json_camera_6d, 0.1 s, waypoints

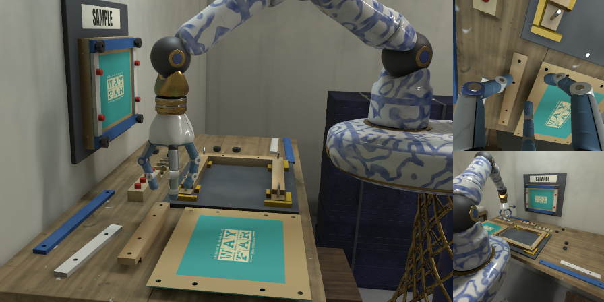R -109 69 882, -3 96 27, 95 11 -30, 60, tips 0 -38 147, 33 19 147, -33 19 147. Base. Camera 384, 3 -96 -27
{"arm": {"position": [-0.109, 0.069, 0.882], "rotation": [0.322, -0.250, 0.913, 0.946, 0.113, -0.303], "gripper": 0.060, "thumb": [0.000, -0.038, 0.147], "index": [0.033, 0.019, 0.147], "middle": [-0.033, 0.019, 0.147]}, "base": [0.000, 0.000, 0.000]}

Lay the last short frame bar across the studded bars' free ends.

{"arm": {"position": [-0.134, 0.106, 0.830], "rotation": [0.110, -0.260, 0.959, 0.994, 0.052, -0.100], "gripper": 0.060, "thumb": [0.000, -0.038, 0.147], "index": [0.033, 0.018, 0.147], "middle": [-0.032, 0.019, 0.146]}, "base": [0.001, 0.000, 0.001]}
